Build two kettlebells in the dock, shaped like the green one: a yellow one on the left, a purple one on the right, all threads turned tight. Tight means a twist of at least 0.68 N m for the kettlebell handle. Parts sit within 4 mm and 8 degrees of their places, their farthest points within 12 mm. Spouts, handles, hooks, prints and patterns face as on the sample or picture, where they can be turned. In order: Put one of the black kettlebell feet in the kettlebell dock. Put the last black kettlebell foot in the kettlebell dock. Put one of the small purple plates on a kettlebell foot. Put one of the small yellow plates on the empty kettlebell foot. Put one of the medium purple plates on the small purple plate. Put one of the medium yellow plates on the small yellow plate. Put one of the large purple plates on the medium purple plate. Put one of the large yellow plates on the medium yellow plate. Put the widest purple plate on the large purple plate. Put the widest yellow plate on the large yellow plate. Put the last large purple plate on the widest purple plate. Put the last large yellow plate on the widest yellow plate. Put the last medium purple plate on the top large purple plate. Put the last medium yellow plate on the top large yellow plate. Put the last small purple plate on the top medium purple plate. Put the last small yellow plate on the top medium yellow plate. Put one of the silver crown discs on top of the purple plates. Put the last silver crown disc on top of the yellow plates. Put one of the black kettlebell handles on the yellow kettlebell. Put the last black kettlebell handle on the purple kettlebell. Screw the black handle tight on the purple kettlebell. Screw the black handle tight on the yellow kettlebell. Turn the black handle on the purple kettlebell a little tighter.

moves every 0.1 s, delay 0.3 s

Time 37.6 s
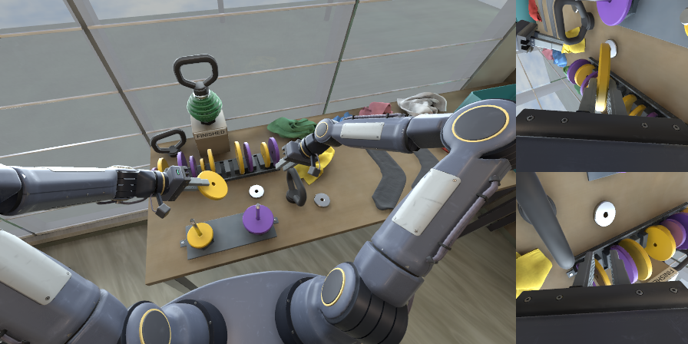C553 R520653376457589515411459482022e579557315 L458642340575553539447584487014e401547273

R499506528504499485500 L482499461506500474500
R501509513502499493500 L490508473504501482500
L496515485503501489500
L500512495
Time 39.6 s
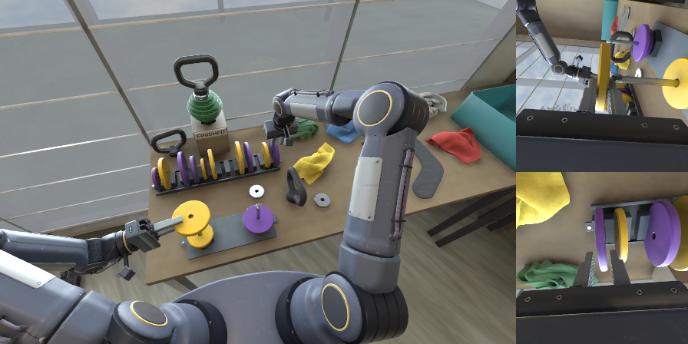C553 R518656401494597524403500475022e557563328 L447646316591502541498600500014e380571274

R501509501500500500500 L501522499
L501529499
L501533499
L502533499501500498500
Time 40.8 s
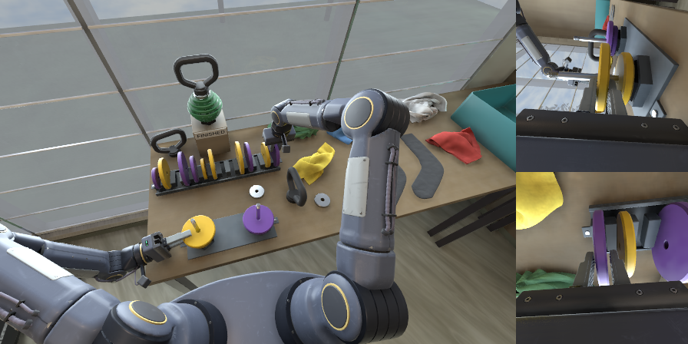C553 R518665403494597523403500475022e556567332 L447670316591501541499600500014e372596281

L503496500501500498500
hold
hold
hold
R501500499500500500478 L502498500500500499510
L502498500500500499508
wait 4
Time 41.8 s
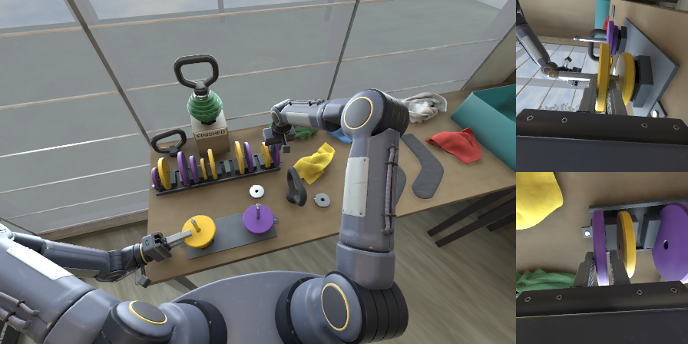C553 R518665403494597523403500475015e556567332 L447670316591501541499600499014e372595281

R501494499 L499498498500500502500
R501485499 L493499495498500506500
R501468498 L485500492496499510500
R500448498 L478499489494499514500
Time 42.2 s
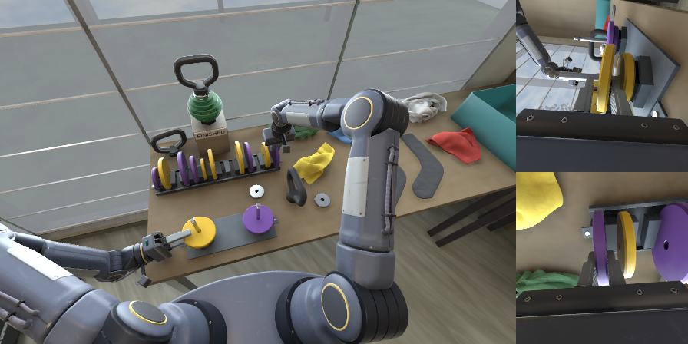C553 R518665403494597523403500475014e556567332 L447670316591501541500600500024e372595281

R500437495502500501500 L477496493492500517500
R499429492501500503500 L479492503492500521500
R498438483499500508500e520479477 L480488520493500525500
R495452472498501516500e530481474 L480487538493500530500
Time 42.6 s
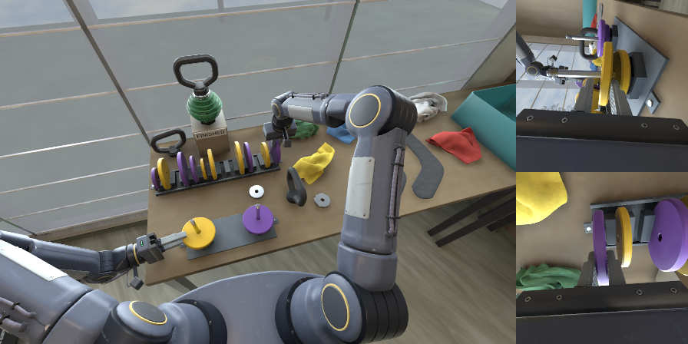C553 R518653402494597522403500475014e557560326 L441670313589518541483598493023e376581277

R495474460496502524500 L479485551494500532500
R492490452495502529500 L478483555494500533500
R490501445494502532500 L476481557494500534500
R490504444494502533500 L476481556495500533500
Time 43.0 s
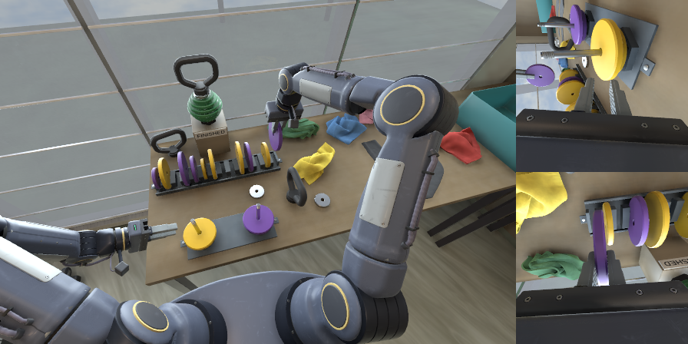C553 R517632394479596520404484476014e568552315 L433666324576553537449584483022e392558278

R490504444493502534500 L475481558495499534500e555482525
R491504444493502534500 L474480557494499534500e561489533
R491503445493502534500e558540485 L476480554494500532500
R492503445493502534500 L477482548495500529500
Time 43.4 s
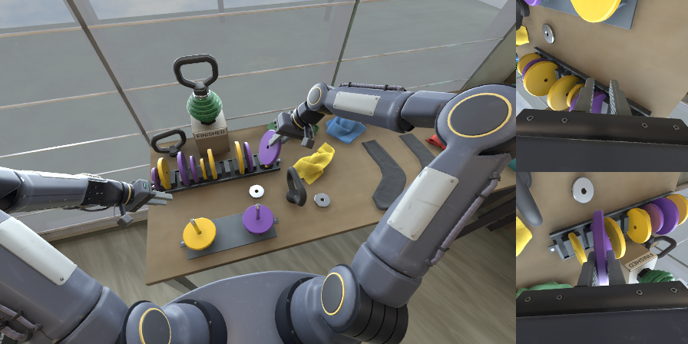C553 R512633373440579514421442482014e587553304 L423658348543585531417551478022e412546284

R492502446493502534500 L482489536496500523500
R492501444493501535500 L487499523498499515500
R493503447493501533500 L492506511499499508500
R495507456494501528500
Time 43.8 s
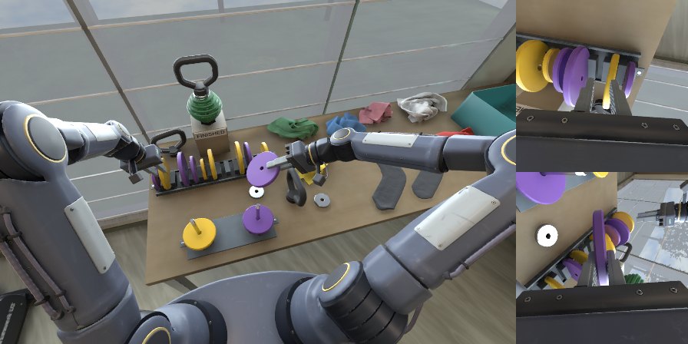C553 R509636351411545510454412490014e611572297 L413651369504597525404510476022e433547296

R496512470496501520500
R497516482498500512500 L499501498
R498513491500500506500
R498506496
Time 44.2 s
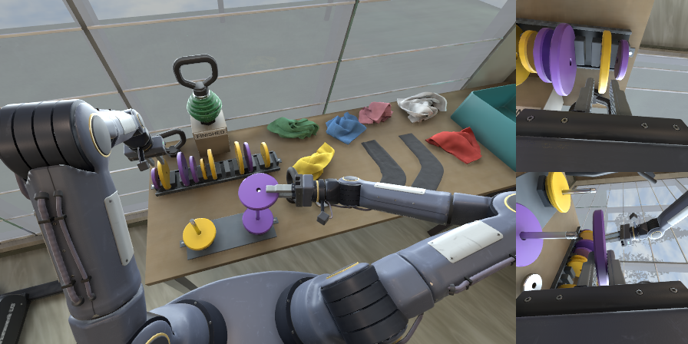C553 R506640333401508510492400499014e625605289 L411652374494597524403500475022e437549300

hold
hold
hold
hold
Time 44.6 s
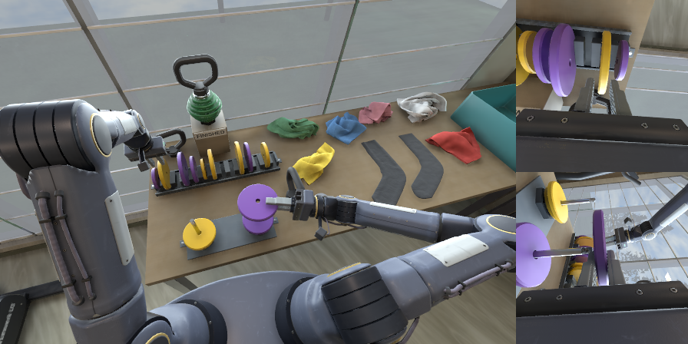C553 R506645330401502510498400500014e626612288 L411652374494597524403500475022e437549300

L499499499
L498500499
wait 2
L499499498
hold
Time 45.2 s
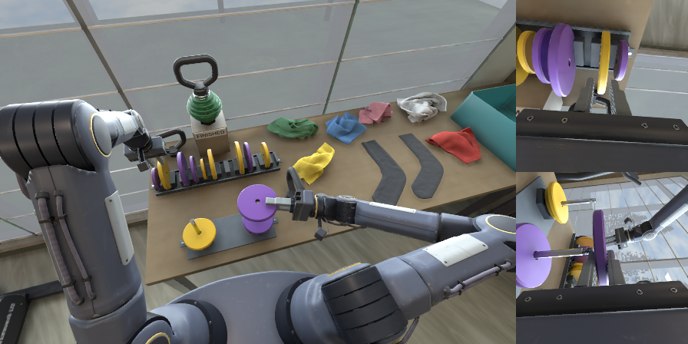C553 R506645330401502510498400500014e626612288 L411652374494597524403500475022e437549300

L499500499
R499498499 L499507501
R499500500 L498514502
R499504500 L498522504
R499508499 L498525505
R499513498 L498523504
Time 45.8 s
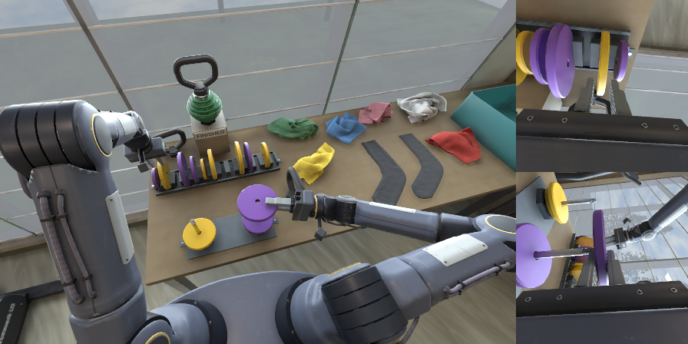C553 R506646330401502510498400500014e626612288 L410655375494597524403500475022e436551302

R499519499 L498516503
R499528499 L499509501
R499534499
R499532499
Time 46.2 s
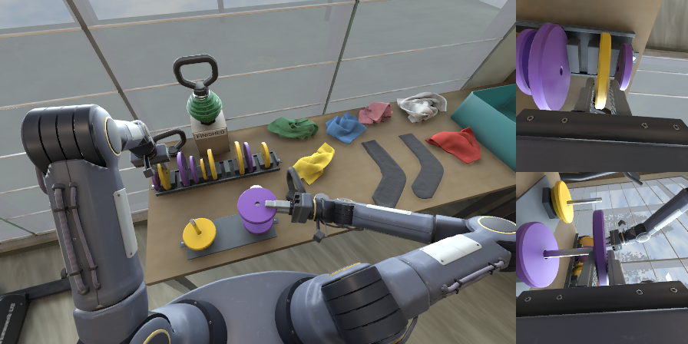C553 R506652330401502510498400500014e625617289 L410664377494597523403500475022e435556307

R499524499
R499511499
R499501499500500502500
hold
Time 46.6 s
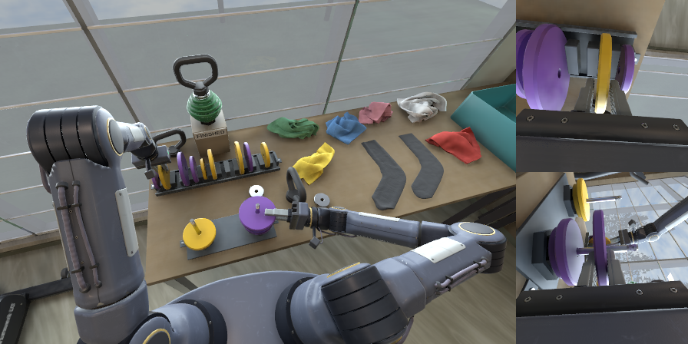C553 R506666330401502510498400500014e624627290 L410665377494597524403500475022e435557307

hold
R499498499500500502510 L500500499500500500478
R499498499500500502508
hold
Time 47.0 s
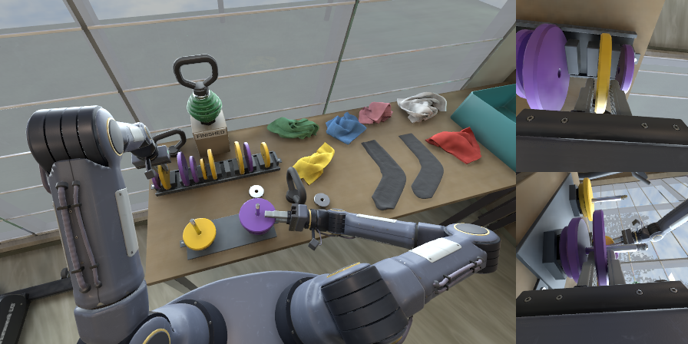C553 R506667330401502510498400500014e624628290 L410665377494597524403500475022e435557307

L499499499
hold
hold
L500494498
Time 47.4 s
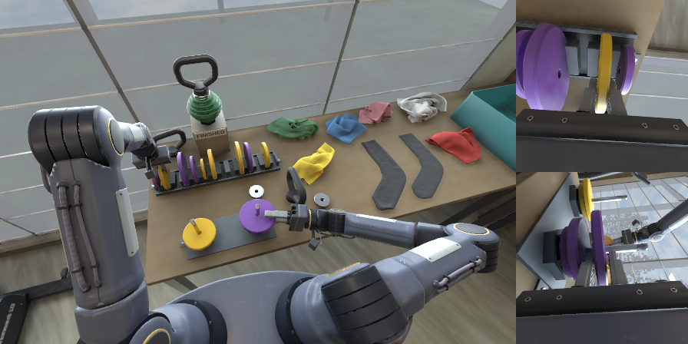C553 R506667330400502510499400501024e623628291 L410665377494597524403500475014e435557308

L500486495
R504499499500500498500 L502470489
R513500498500500494500 L504451484501500499500
R523498496499501490500 L509441475502501494500
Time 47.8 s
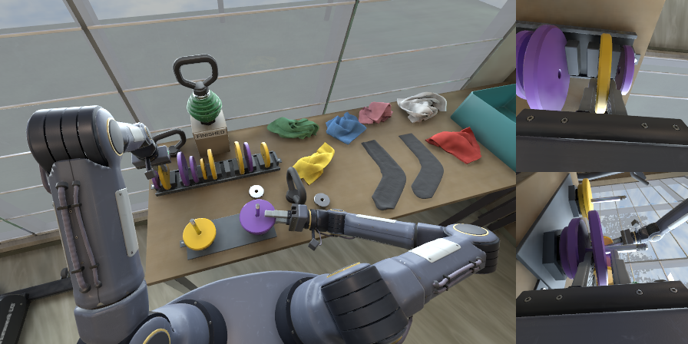C553 R506667330400501510499400500024e624628290 L410664376494597523403500475014e435556307

R531494496499501487500 L516445468504501486500
R532482496499500485500 L522459462506501477500
R531467498499499485500 L526472459507501470500e463484453
R515463503501500484500 L527482460507501468500
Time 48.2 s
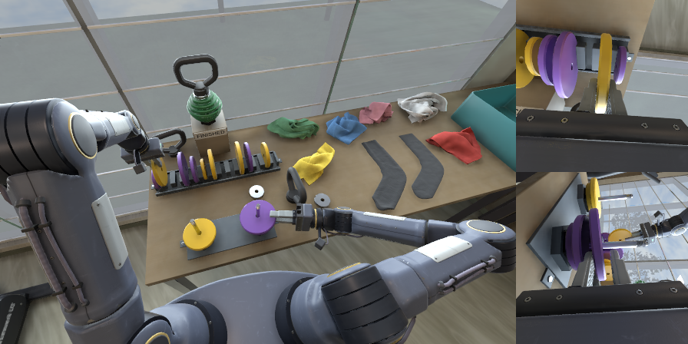C553 R513667329402514510486401501024e626615288 L413645367503597525403509476014e432543291

R492467511503500482500 L529486460508501466500
R468475518505500481500 L528488461508501466500
R452481524507500480500 L527490460508501466500
R448486524507499482500e451461546 L524492463507501469500
